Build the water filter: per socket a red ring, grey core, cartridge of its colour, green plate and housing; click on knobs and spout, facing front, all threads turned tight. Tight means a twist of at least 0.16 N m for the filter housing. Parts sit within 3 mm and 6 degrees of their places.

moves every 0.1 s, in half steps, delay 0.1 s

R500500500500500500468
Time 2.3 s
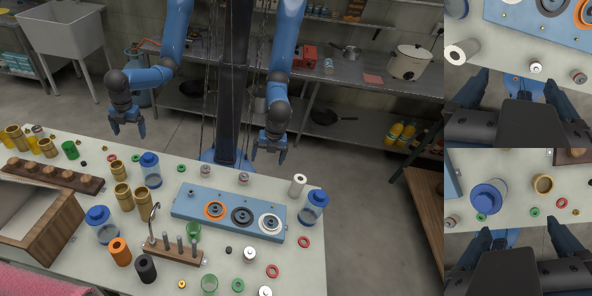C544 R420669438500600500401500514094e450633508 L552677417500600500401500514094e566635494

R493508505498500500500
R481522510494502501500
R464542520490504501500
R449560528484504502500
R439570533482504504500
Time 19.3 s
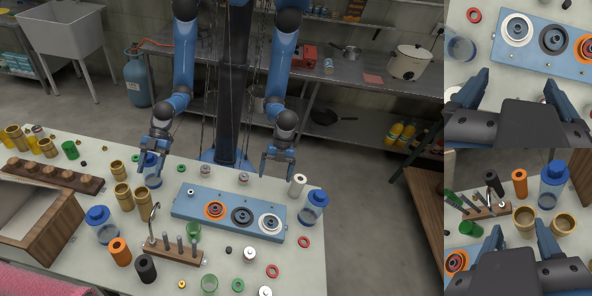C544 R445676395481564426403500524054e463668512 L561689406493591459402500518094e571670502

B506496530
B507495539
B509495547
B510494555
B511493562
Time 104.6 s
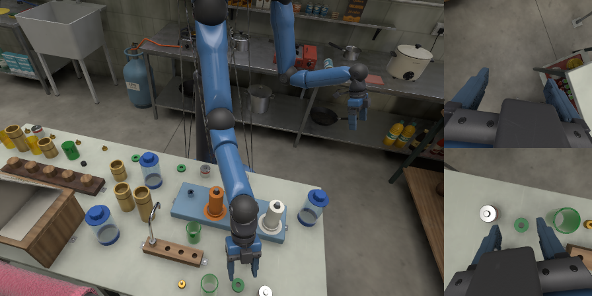C544 R526701320506591458401500485060e505638422 L663674473529591470428500430094e590654538

R500542502e500542500 L500542500e500542500
R500542502e500542500 L500542500e500542500
R500540500e500542500 L500540500e500540500
R500538500e500542500 L500538500e500540500
R500532500e500542502 L500532500e502540498
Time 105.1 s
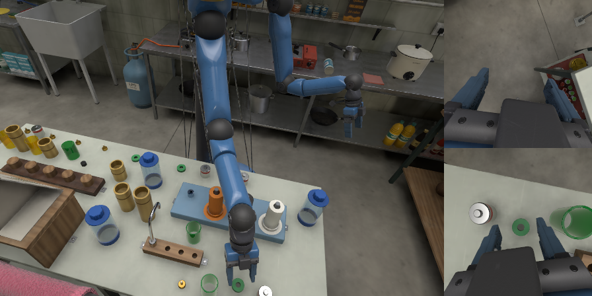C544 R526713320506591458401500485060e505649422 L663686473529591470428500430094e590666538

R500520500e498536502 L500520500e504532498
hold
hold
hold
hold
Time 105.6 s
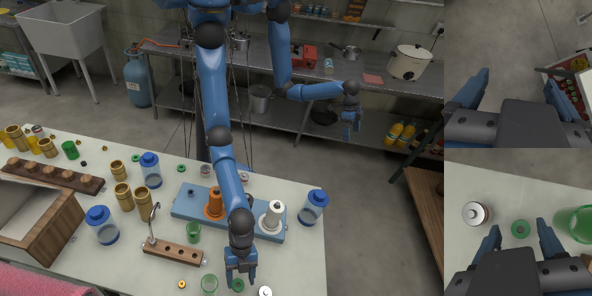C544 R526716320506591458401500485060e505654422 L663689473529591470428500430094e591670538

hold
R500516500
R500534502
R498542502
R498542500
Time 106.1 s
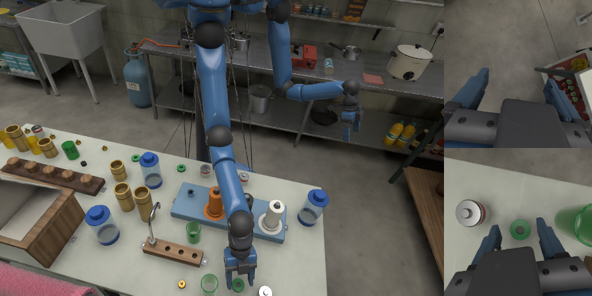C544 R526721320506591459401500485060e506653422 L663690473529591470428500430094e591670538

R500536500
R500526502
R500512502
hold
R500500500
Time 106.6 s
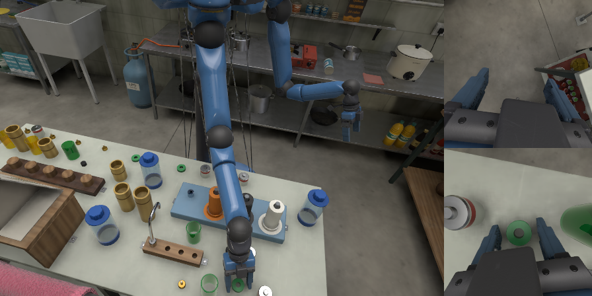C544 R526728320506591458401500485060e506652420 L663689473529591470428500430094e591670538

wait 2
R500498500500500500460
R500498500500500500460
R500500502500500500460
hold
R500500500500500500460
R500500500500500500490
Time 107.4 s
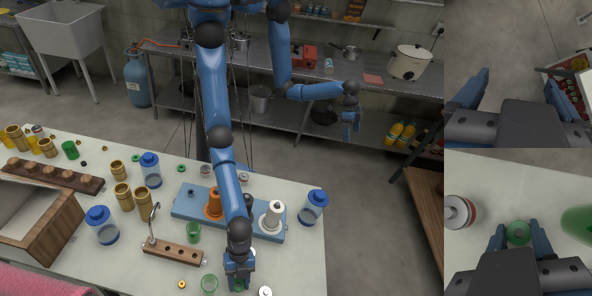C544 R526728320506591458401500485038e506652420 L663689473529591470428500430094e591670538

R498500500500500500490
R498500500500500500490
hold
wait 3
R500496500 L500496502
R500486500e500486500 L500486502e500486500
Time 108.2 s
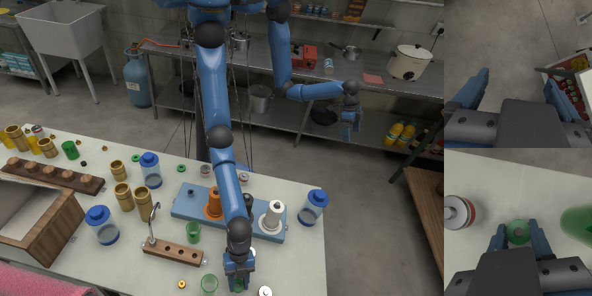C544 R526728320506591459401500485038e506651420 L663689473529591470428500430094e591670538

R500470500e500470500 L500470500e500470500
R500458500e500462502 L500458500e500460500
R500448502e499464506 L498448500e502458498
R500450502e498464504 L498448500e502458498
R500456500e500462502 L500458500e500460500
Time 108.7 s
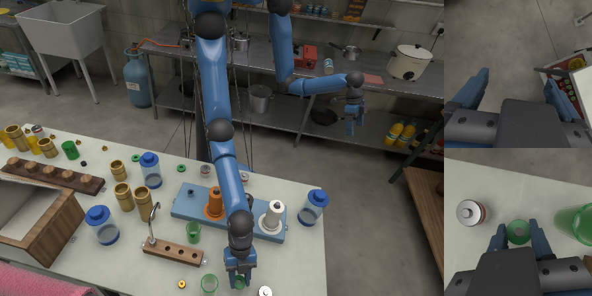C544 R526718320506591458401500485038e506645420 L663679473529591470428500430094e591662537

R500464500e500460500 L500466502e498462502
R500462500e500460500 L500462502e500460500
R500460500e500460500 L500460500e500460500
R500460500e500460500 L500460500e500460500
R500462500e500460500 L498462500e498460500
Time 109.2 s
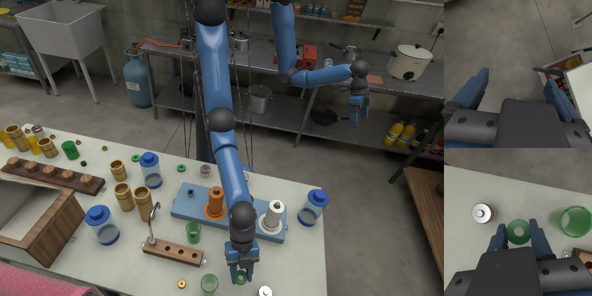C544 R526707320506591458401500485038e506634420 L663668473529591470428500430094e591651537

R500460500e500460500 L498462500e498460500
R500464500e500460500 L500464500e498460502
R500474500e500456496 L500474502e496462504
R500488500e500474498 L500488502e496478504
Re500494500
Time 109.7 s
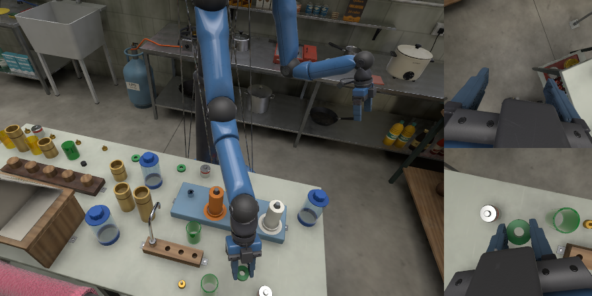C544 R526698320506591458401500485038e506621419 L663659474529591470428500430094e590639538

hold
hold
hold
R510490517500498500500
R522482538
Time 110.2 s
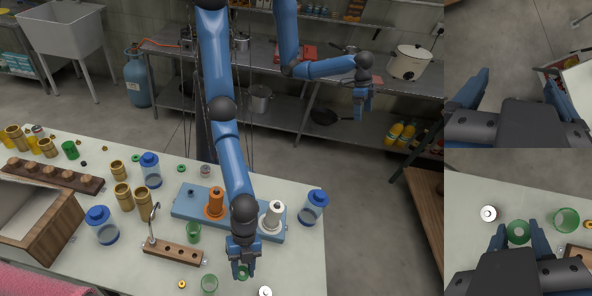C544 R526698320506591458401500484038e506622419 L663660473529591470428500430094e591640538

R535474558500496500500
R545466573500494500500
R550462581500494500500
R554460582500494500500
R554462584500494500500
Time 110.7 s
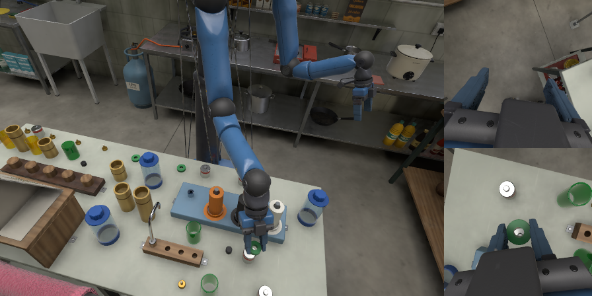C544 R537690339508591459402500480038e507633437 L663659474529591470428500430094e591640538

R554464584502494500500
R554462584502494500500
R554462582500494500500
R552464581500494500500
R547466575500494500500
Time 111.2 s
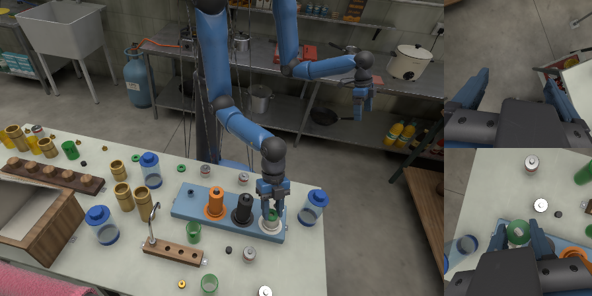C544 R552679362511591459403500474038e507640453 L663659474529591470428500430094e591640538

R537474558
R526482537502498500500
R514490517
hold
R500500500
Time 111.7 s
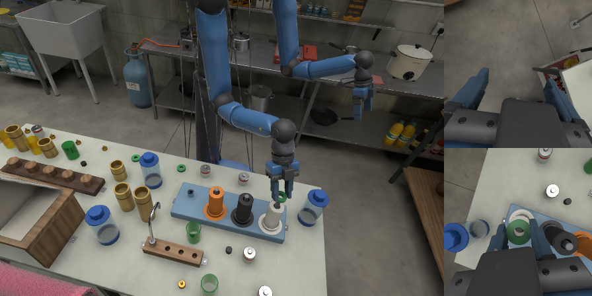C544 R559674373511591460404500472038e507642459 L663659474529591470428500430094e591640538

hold
hold
hold
hold
R500498502
hold
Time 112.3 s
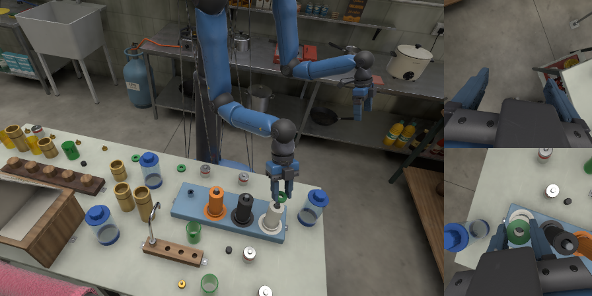C544 R559674373511591460404500472038e507642459 L663659474529591470428500430094e591640538

hold
hold
R500518500
R498536500
R498538502498498498500
R500532500
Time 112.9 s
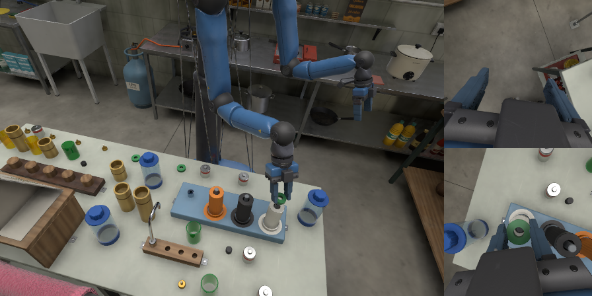C544 R559678373511591460404500472038e507642460 L663659474529591470428500430094e591640538

R500526500500500500500
R500520500
R500520500
R498522500
R498516500
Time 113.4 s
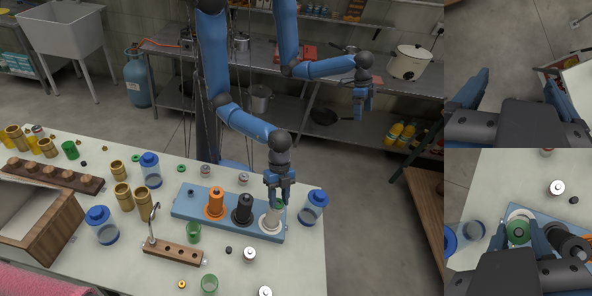C544 R559685373512591459404500472038e506642462 L663659474529591470428500430094e591640538

hold
hold
R500500500500500500516
hold
hold
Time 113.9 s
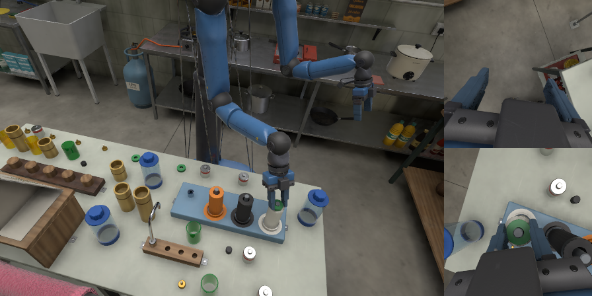C544 R559687373512591459404500472038e505643462 L663659474529591470428500430094e591640538

hold
hold
hold
R500480502
R498462504500502500500
R492464515500510500500
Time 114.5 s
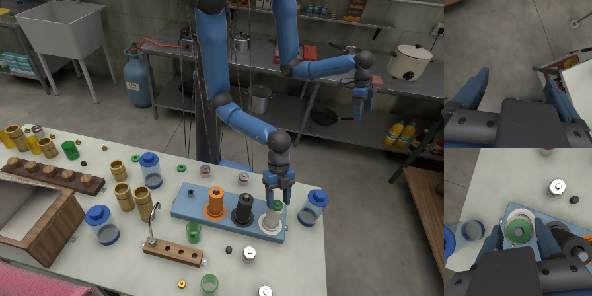C544 R559684374512591459404500472054e506643462 L663659474529591470428500430094e591640538

R482480532502520500500
R470504558504530502500
R461522579506542501500
R454534590508550499500
R454538592508554499500
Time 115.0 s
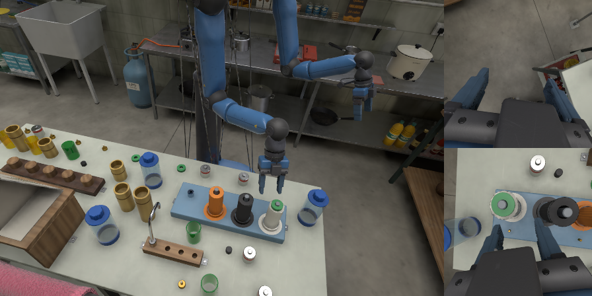C544 R552684388501592461400500499054e501644469 L663659474529591470428500430094e591640538

R456544590508552499500
R458550587508548499500
R461554581508550497500
R464556573508552497500
R472546556506542497500
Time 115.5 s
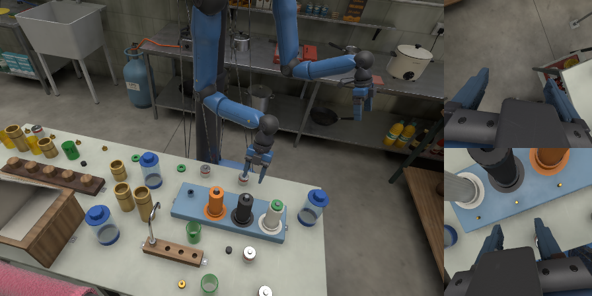C544 R540698412485595471411500546054e490645482 L663659474529591470428500430094e591640538

R482532538504528498500
R492514519
hold
R500500500500500500500
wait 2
B500500494
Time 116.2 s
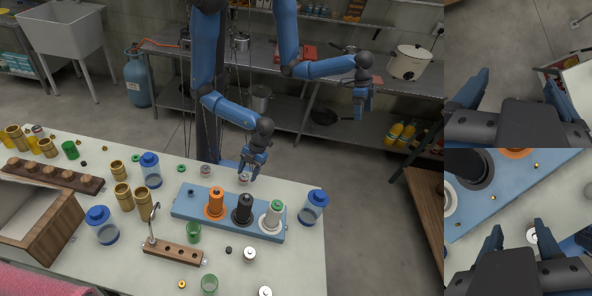C544 R536703419482595476421500561054e486645485 L663659474529591470428500430094e591640538

B500500483
B500500470
B500500458
B500500448
B500500440
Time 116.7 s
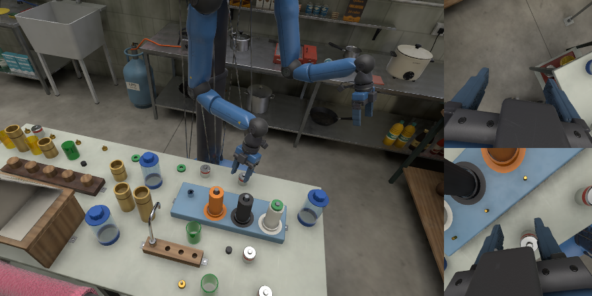C544 R527703417480595477426500567054e483645487 L658659462526591468423500437094e591640531

B500500434
B500500428
B500500425
B500500424
B500500425
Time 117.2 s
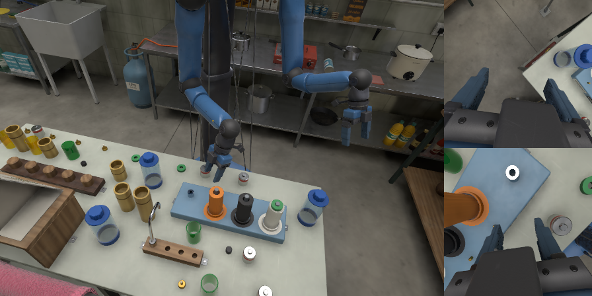C544 R497703418475595483446500584054e472645497 L635659427517591462409500459094e588640512

B499500428
B499500434
B500500442
B500500450
B500500460
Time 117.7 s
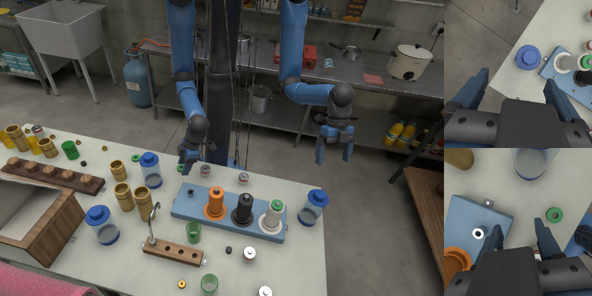C544 R468703427471595491470500595054e465645510 L603659400507591459401500484094e580640494

B500500471
B500500484
hold
hold
R505502507502486498506 B500500500
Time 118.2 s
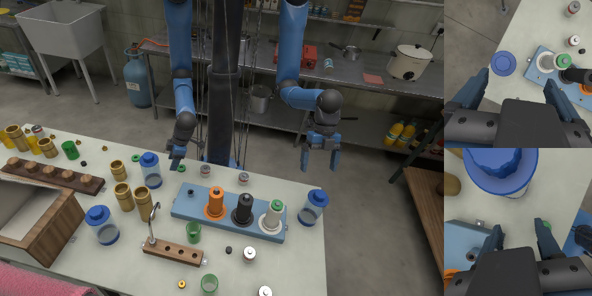C544 R458703432471595493479500598054e463645515 L590659393503591459400500493094e577640488

R508506515503470494500
R509510525505454489500
R512516531507442487500
R514522535508434485500
R514526537511430487500
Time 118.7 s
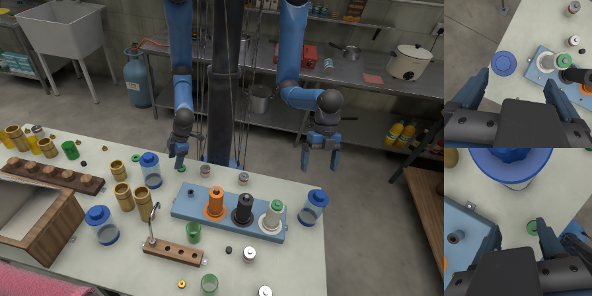C544 R460706437480597489448499586060e462644523 L591659393503591459400500493094e577640488

R514530533511430489500
R511532529513432490500
R509532525515434492500
R507528521515438494500
R504522516512450497500
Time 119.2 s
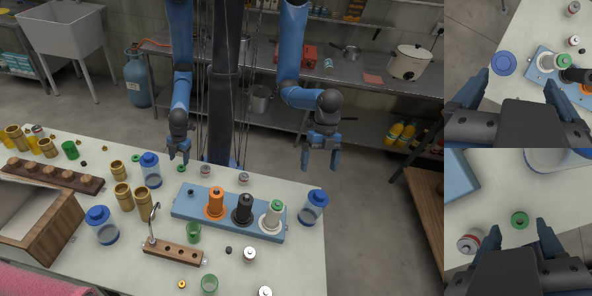C544 R464714445497600494407500537060e464642528 L591659393503591458400500493094e577640488

R503516510508466497500
R503508506504482498500
hold
hold
hold
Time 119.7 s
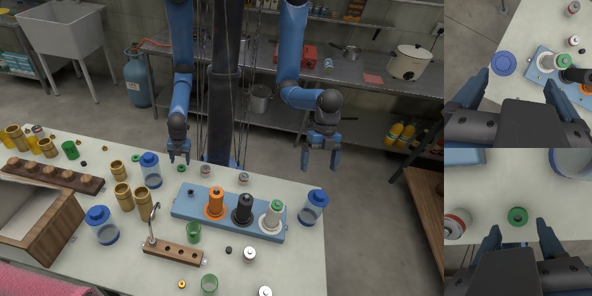C544 R465718448501600500400501510060e464643526 L591659393503591458400500493094e577640488

R500516500
R500534500
R500542502
R500540502
R502534500
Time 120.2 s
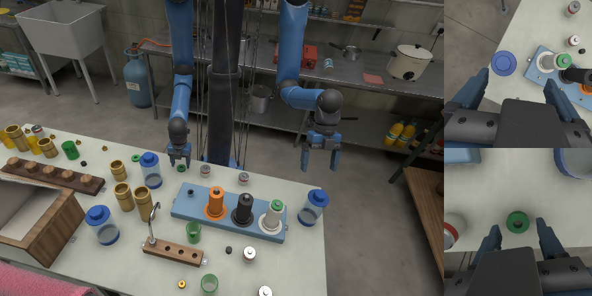C544 R465725448500600500401501510060e464643525 L591659393503591459400500493094e577640488

R502524500
R500512500
hold
R500500500500502502500
hold
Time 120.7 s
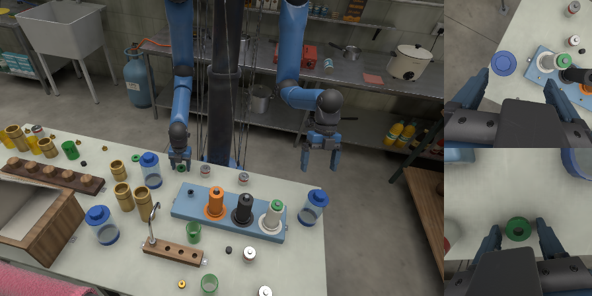C544 R465730448500600500401500510060e464643523 L591659393503591459400500493094e577640488

R500500500500500500500
hold
hold
R500498502500500500460
R500498502500500500460
R500500500500500500460
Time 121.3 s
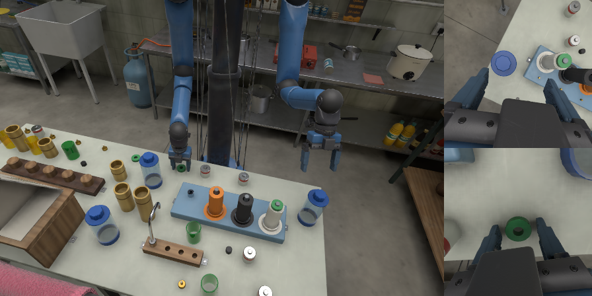C544 R465729448500600500401500511060e464643523 L591659393503591459400500493094e577640488

hold
hold
R500500500500500500460
R500500500500500500490
R500500500500500500490
R500500500500500500490
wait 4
R502478500
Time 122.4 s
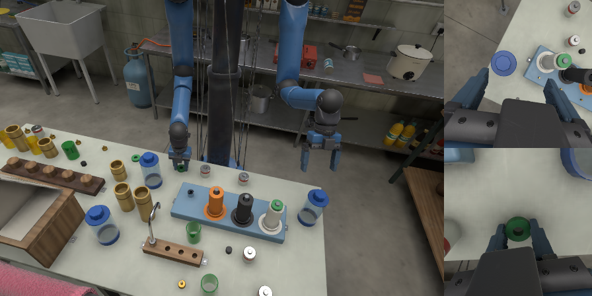C544 R465730448500600500401500511040e464643523 L591659393503591459400500493094e577640488

R507456495
R524442477500496500500
R539436457500492500500
R552432446500490500500
R560434441500488500500
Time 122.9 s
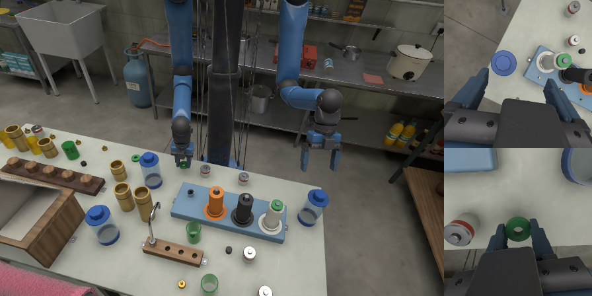C544 R470718443500600499400500508040e463644522 L591659393503591458400500493094e577640488

R561438439502488500500
R563440436502490498500
R565444434500490498500
R567448434500488500500
R569452434500488500500
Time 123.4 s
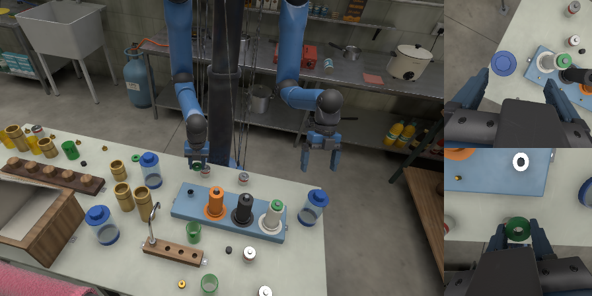C544 R487701426500600500400500497040e465645503 L591659393503591459400500493094e577640488

R569454432500488498500
R568456430500488498500
R568456430500490500500
R569456432500490500500
R569456432500488500500
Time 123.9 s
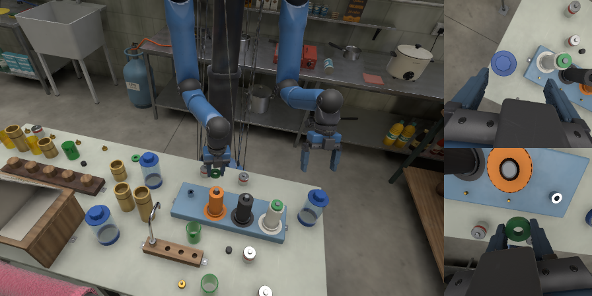C544 R508687405500600500401500485040e478639476 L591659393503591459400500493094e577640488

R569454432498488500500
R567452434498490498500
R565452436500490498500
R560454441500490500500
R545464453500492500500
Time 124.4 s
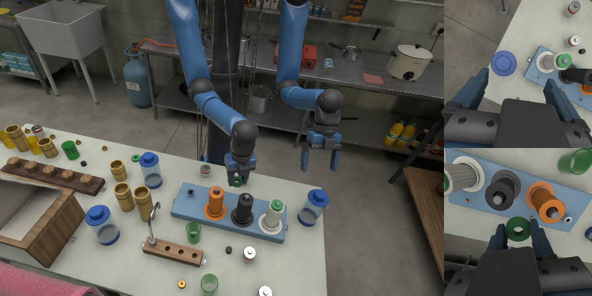C544 R525676389500600500403500476040e488628459 L591659393503591459400500493094e577640488

R531476468498494498500
R515488486
R504496498500500500500
hold
hold
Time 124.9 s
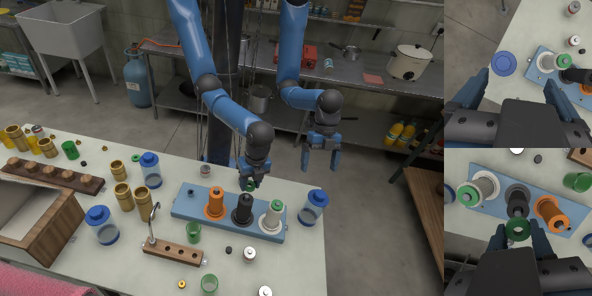C544 R532670381500600500404500472040e494620451 L591659393503591459400500493094e577640488

hold
hold
hold
R498500500
hold
hold
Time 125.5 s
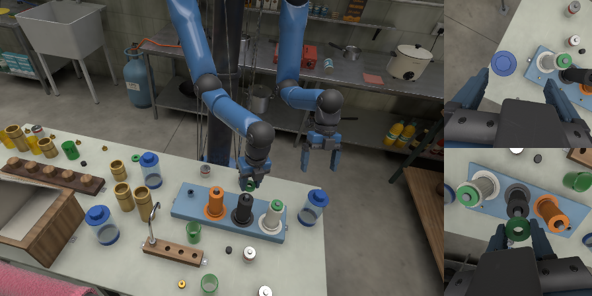C544 R532670381500600500404500472040e494620451 L591659393503591459400500493094e577640488

R500500500
hold
R502508500
R502524502
R500540502
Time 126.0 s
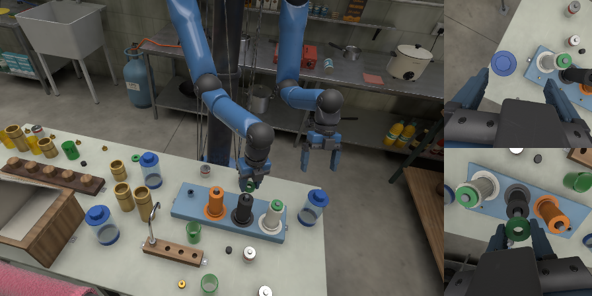C544 R532672381500600500404500472040e494620451 L591659393503591459400500493094e577640488

R500552502
R500548500
R500534500
R500522500
R500520502
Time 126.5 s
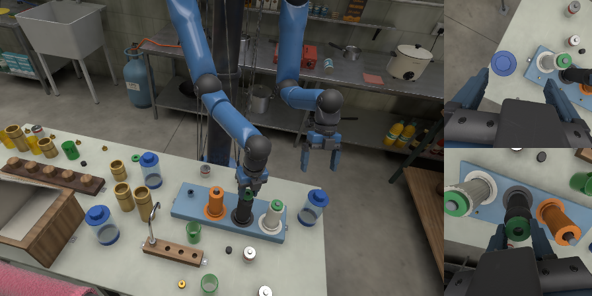C544 R532684381500600500404500472040e494621452 L591659393503591459400500493094e577640488

R500520500
R500520500
R498516500
R498508500
hold
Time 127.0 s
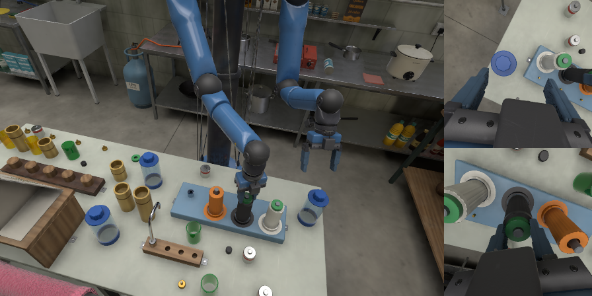C544 R532689381500600500404500472040e494620451 L591659393503591459400500493094e577640488

hold
R500500500500500500514
hold
hold
hold
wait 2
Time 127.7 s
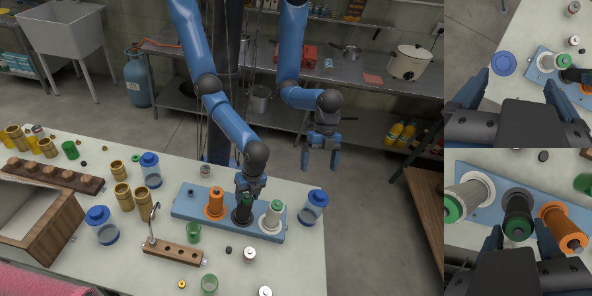C544 R532689381500600500404500472054e494620451 L591659393503591459400500493094e577640488

R500500502
hold
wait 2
R498478500
R494458501500498500506
R477454509498494498500
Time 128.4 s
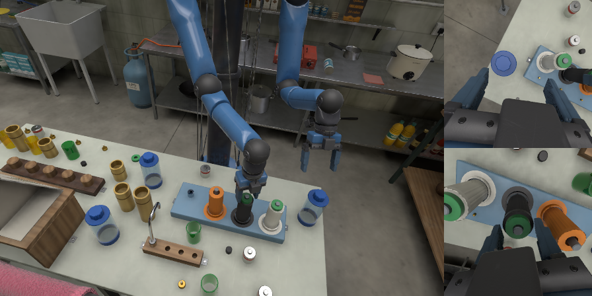C544 R532684381500600500404500471054e494621452 L591659393503591459400500493094e577640488

R456460519494490497500
R431470530492484497500
R412480538490480497500
R402488544487478495500
R401492546489480495500
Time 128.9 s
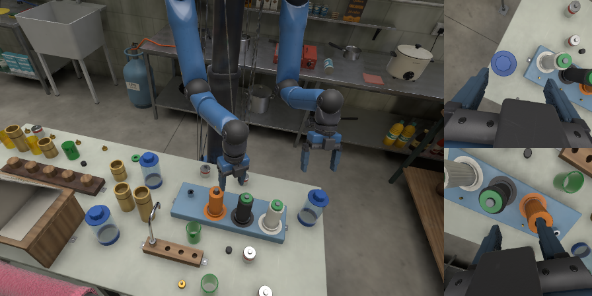C544 R515677388504600492409500459060e484632463 L591659393503591459400500493094e577640488

R403498549492484497500
R405502551494488499500
R405504551496490498500
R407506551496490496500
R407508553496490496500
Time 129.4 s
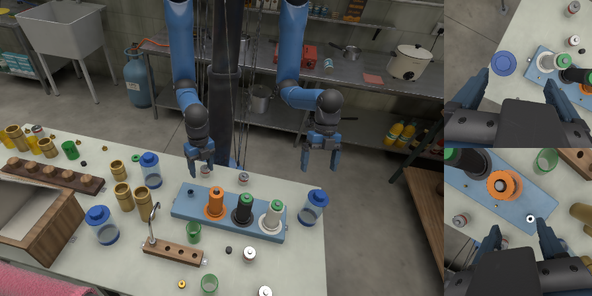C544 R486677403510598485416500446060e468643487 L591659393503591459400500493094e577640488

R407508553496490498500
R407508553496490498500
R407508553496490498500
R407510553496490498500
R407510553496492498500
